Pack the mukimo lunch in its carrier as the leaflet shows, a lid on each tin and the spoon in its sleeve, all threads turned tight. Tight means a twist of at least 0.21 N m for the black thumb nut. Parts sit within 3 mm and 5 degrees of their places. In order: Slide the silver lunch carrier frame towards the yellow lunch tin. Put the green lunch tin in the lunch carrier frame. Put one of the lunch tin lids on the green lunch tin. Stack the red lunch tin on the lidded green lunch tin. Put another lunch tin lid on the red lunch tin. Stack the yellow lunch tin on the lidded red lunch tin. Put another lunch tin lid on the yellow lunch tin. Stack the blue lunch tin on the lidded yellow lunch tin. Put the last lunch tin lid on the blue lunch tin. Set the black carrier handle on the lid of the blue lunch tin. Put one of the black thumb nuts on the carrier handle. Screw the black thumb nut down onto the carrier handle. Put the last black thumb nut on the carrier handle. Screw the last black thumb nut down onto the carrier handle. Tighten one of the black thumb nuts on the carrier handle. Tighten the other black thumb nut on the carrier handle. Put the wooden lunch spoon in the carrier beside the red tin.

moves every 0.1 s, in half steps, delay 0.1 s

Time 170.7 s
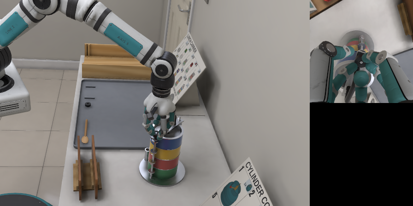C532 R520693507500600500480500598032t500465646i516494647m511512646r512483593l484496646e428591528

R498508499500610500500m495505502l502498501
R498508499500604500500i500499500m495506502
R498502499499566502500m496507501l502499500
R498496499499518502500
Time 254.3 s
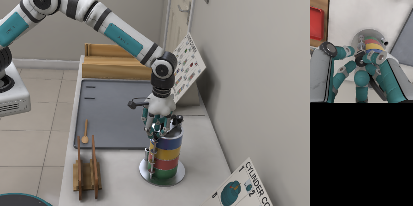C532 R520693507500600500546500589032t500466647i516495647m509514647r513483593l484493647e428591528

R498498499500392500500m498503501
R497500501500392500500
R497500501501394498500m498503501
R497506501501428498500
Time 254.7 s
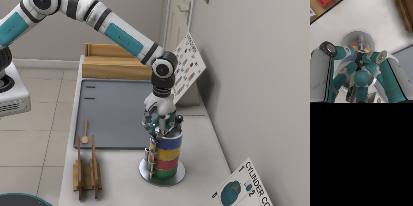C532 R520693507500600500469500595031t500466647i516495646m510512646r513483593l484495647e428591528

R498512499
R497510501500530500500
R497508501500578500500i499500501
R497508501500604500500m500501501l501499499
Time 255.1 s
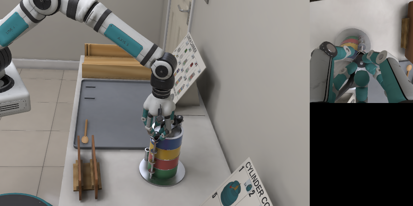C532 R520694507500600500448500586032t500466647i515494646m510513646r513483593l484496647e428591528

R497508501500610500500i500504502m498503501l502496499
R497508501500612500500i502507502m496504502l503493499
R499508502500612500500i505509502m493505502l503493500
R501506503500598500500i505508500m490508501l502495500
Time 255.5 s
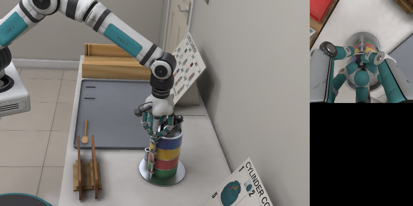C532 R519694507501600500523500597032t500466647i514495648m513511646r513483593l485494646e428591528

R502500501500558500500i499498498m497504500l499504501
R503494499500508500500m495507500l498510500
R501492498500452500500m500504500l497513500
R497492501500410500500m501501500l498508500
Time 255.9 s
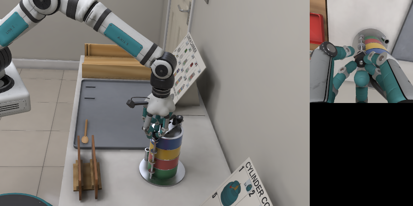C532 R520694507500600500560500580032t500466647i516497647m508514647r513483593l485495647e428591529

R497494501500394500500m502498500l500498500
R497496501500392500500m502497500l502494500
R497500501500392500500
R497500501501392498500l501497500
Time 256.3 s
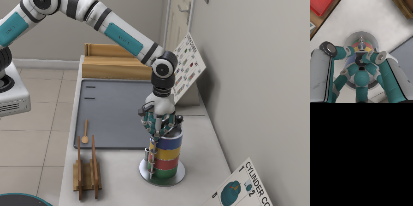C532 R520693507500600500492500600032t500466647i515495646m509514647r513483593l484498647e428591529

R497504501501420498500
R496510500500464500500
R497512501500520500500
R497508501500570500500
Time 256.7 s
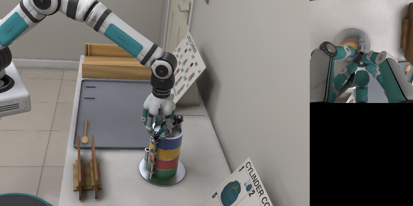C532 R520694507500600500440500580032t500466647i515495646m509513646r513483593l485495647e428591528

R498508499500600500500i501501501l500498500
R498508499500610500500i502502501m498502501l500497500
R497508501500612500500i504504502m497503502l500495500
R496508502500610500500i505505502m494505502l500494501
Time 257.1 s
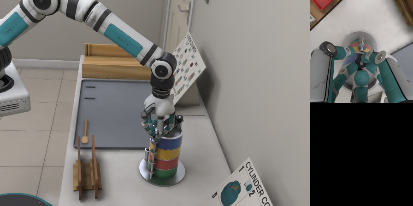C532 R520694507501600500499500600032t500466647i514493646m512511646r513483593l485496646e428591528

R499506502500604500500i506506502m491506501
R502500501500566500500
R503494499500520500500
R501492498500462500500i496496498m504499499l501506499
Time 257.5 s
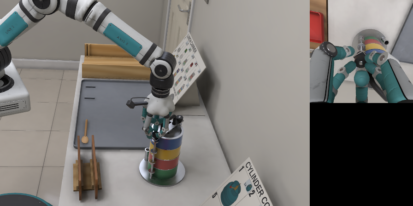C532 R519694507500600500561500579031t500466647i520499648m507514647r513483593l484491647e428591529

R497492498500416500500m508496498
R496496500500396500500m506497499l500504499
R497496501500394500500m501500500
R497498501500392500500l500499500
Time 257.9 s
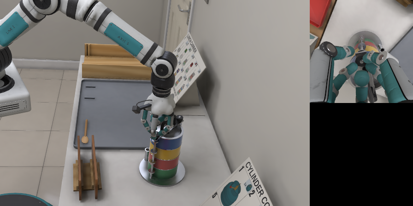C532 R520693507500600500516500599032t500466647i516496646m511512646r513483593l485496646e428591528

R497500501500392500500
R497504501500412500500
R497510501500454500500
R497510501500506500500
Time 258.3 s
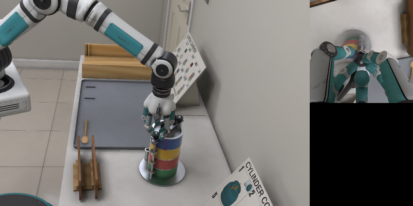C532 R520693507500600500445500584032t500466647i516495646m510513646r513483593l485495646e428591528

R497508501500562500500
R497508501500596500500i500499501m498500501l500499501
R497508501500608500500m496502501l500496502
R497508501500612500500m493505502l500494502
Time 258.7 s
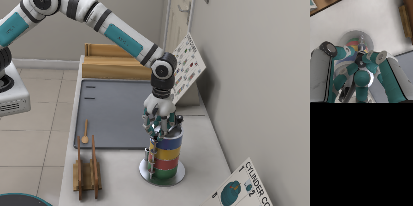C532 R520694507500600500475500597032t500466647i515494646m512511646r513483593l484497646e428591528

R497508501500612500500i500503501m491508502l500492502
R497508501500608500500i501506501m491508502l500490502
R497504498500574500500
R498494499502532501500i501502499m508495498l500505498
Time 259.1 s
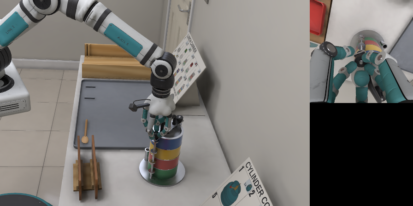C532 R520694507500600500552500586033t500466647i515494647m504517648r513483593l484491648e428591529

R500492500i502503498m514495499l500510497
R498494499500504500500i503501498m514496499l500507498
Ri500500499m503498499l500501500
Ri500499501m496499499l500498500
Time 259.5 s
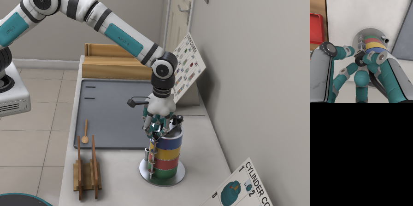C532 R520693507500600500563500577035t500466647i516497646m515513647r513483593l484497646e428591528

R497498501i499499501m493500499l500498500
Ri499499501l500499500
R497498501500498500500t500503500i507497500m503507500r485519540l492497500
R497496501500496500500t500506500i508497500r473537554
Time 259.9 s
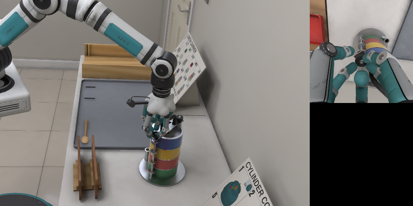C532 R520693507500600500564500577032t500466647i516495647m510513646r513483593l485495646e428591528

R497496501500492500500
R497496501500492500500t500506500
R497496501500492500500t500502499i498500499m499499499r494507504l501500499
R497496501500492500500t500504498i493502497m495494497r502497498l507502497
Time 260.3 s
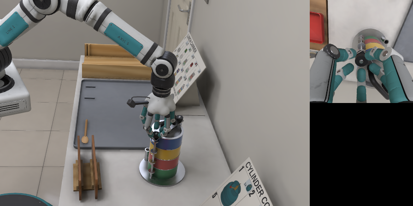C532 R520693507500600500560500580033t500472647i523493646m515520647r488517645l477493646e428591528

R498496499500492500500t500502500i501500500m500501500r499502500l499500500
R498496499500492500500i503499501r498503501l497499501
R497498501500492500500
R497498501501492498500l498499501
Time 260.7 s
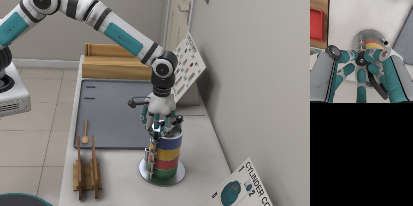C532 R520692507500600500555500583031t500475646i522493646m513519646r487519645l478493645e428591528

R497496501501492498500
R497496501498492499500
R497500501498494499500
R497508501500496500500
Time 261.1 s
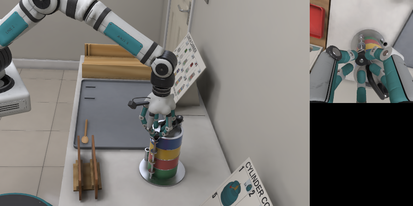C532 R520692507500600500550500587034t500475646i524492646m514520646r485520646l476492646e428591529

R498514499
R498518499
R497514501
hold
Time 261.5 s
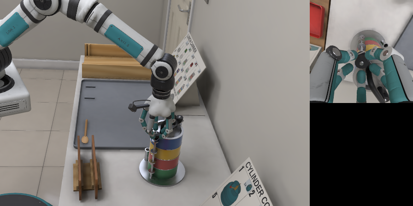C532 R520695507500600500548500588034t500475646i524492646m514520646r485520646l476492646e429592528

hold
hold
Rt500502500i498501500m499498500r501498500l502501500
R498498499500498500500t500505500i496501500m498497500r502497500l504501500
R498498499500496500500i496501500m498496500r502497500
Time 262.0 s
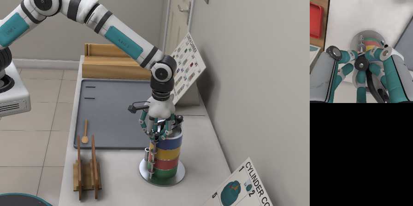C532 R520696507500600500548500588032t500476646i523493646m514519646r486520646l477492646e429592528

R497498501t500505500i495501500m497496500r503496500l504501500
Rt500505500i495501500m497496500l504502500
R497498501500504500500t500499500i495502500m500501500r501498500l504502500
R497498501500520500500t500499499i500500499m501501500r500501500l505502500
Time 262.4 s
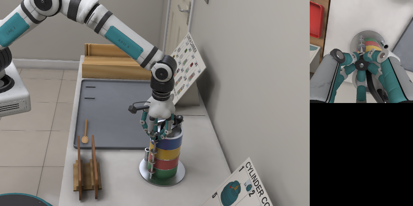C532 R520696507500600500547500588025t500480647i519494647m512517647r488517647l481494647e429592528

R497500501500534500500t500514493i483506490m489485490r511485490l516505491
R497500501500540500500t500526484i468511475m479471476r520472476l531510476
R497498501500538500500t500527483i465513472m478470473r521470473l534509471
R497496501500526500500t500523485i470513476m480474477r518473477l531506476
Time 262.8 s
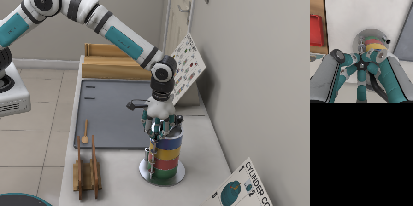C532 R520696507500600500567500574020t500483646i516491646m512514646r490516646l483498646e429592528

Rt500525483i467516472m476472473r519470474l534505473
Rt500528480i464518467m473470468r520467469l537504469
Rt500531477i462520463m471468463r521465465l540504465
hold
Rm471469463l540504465
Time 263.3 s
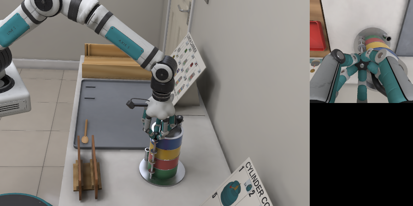C532 R520696507500600500572500569020t500483645i515490646m513513646r491516645l484498645e429592528

Ri463521463l540503465
hold
hold
hold
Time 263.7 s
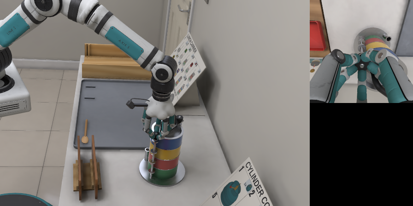C532 R520696507500600500572500569020t500483645i515491646m512514646r491515645l484498645e429592528

Ri463521463m471469463r522465465l540502465
hold
hold
hold
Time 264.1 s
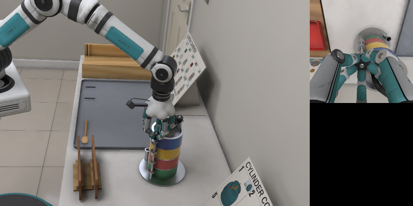C532 R520696507500600500572500569019t500483645i516492646m512514646r490515645l484497645e429592528

Rt500527481i466519469m476471470r521470472l537504471
R499496502499502497500t500512493i484509490m488486490r510486490l517502490
Rt500499500i500499500m500499500r501501500l500501500
R499496502500494500500m501500500l500500499
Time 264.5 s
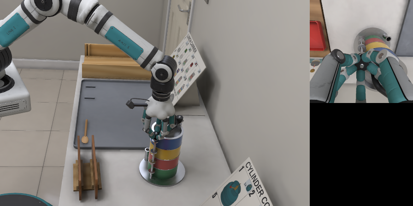C532 R520696507500600500572500569020t500483646i516492646m511515646r488514646l483496646e429592528

R499498502500466500500i500500499r501501500l500500499
R497498501500442500500t500500499i500501499m500500499
R497498501500456500500t500499499i501500499m501501499r500502499l499500499
R497498501500482500500t500498499i503499500m502503500r499503499l498500500
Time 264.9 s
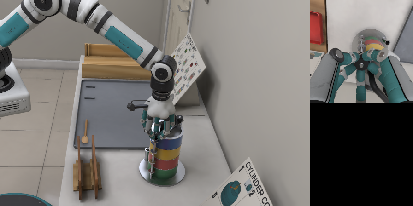C532 R520696507500600500555500583025t500480647i518491646m512516646r487516646l481495646e429592528

Rm502503500r499503499l498500500
Rt500499499m501501500r499501500
hold
Rt500500501i501500500r500500501l499499500
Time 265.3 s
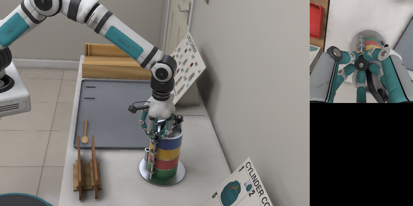C532 R520696507500600500548500587030t500477645i521490646m514519646r486518645l479495646e429592528

R497498498t500499501i501501500m500501500r500501501l498498500
Ri502502500
Rt500499501m500501501l499498501
Rl499499501
Rt500499500r499501500
hold
Rt500504500i498501500m498497500r502497500l503501500
R497498501500498500500i496501500m497496500l505502500
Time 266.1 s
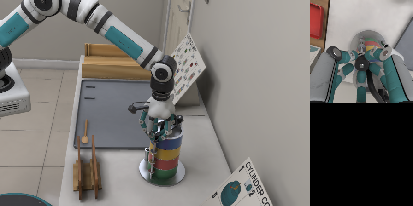C532 R520696507500600500549500587033t500476646i523492646m514520647r486520646l477492647e429592528

R497498501500496500500t500505500m497495500
Rt500505500i496501500m496495500r503496500l505502500
Rt500501500i496501500m499499499r503496500l505502500
Rm500500499r500500499l501500500
